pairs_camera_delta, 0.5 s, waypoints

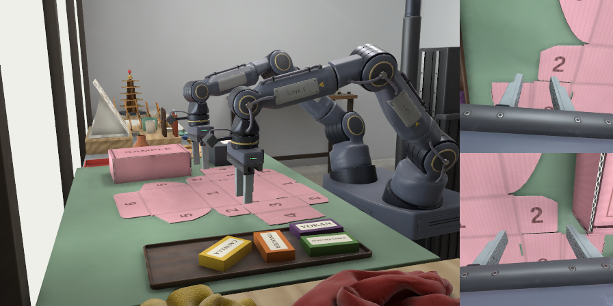R -91 31 1393, 5 99 15, -34 -12 93, 90. L 33 100 1061, 0 96 27, -34 -25 90, 41. Base. Camera 377, -2 -98 -21

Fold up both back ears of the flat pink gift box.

R: position x=+1 y=+13 z=+3 rotation rx=-0.2 ry=+0.1 rz=+0.4 | L: position x=+0 y=+14 z=+3 rotation rx=+0.3 ry=+0.0 rz=+0.1
